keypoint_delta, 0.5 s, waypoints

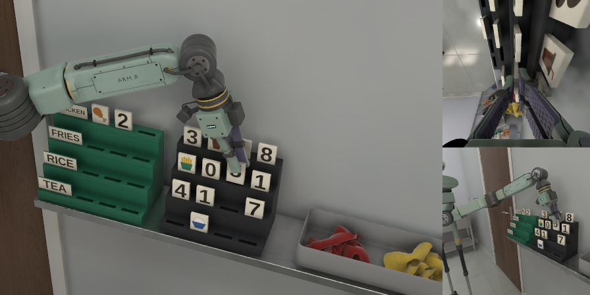R 78 838 1069, 34 94 -5, 30 -6 95, 6. Camera 1782, 3 60 80, 100 -6 0

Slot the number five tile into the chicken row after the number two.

R473441496502499505498500494
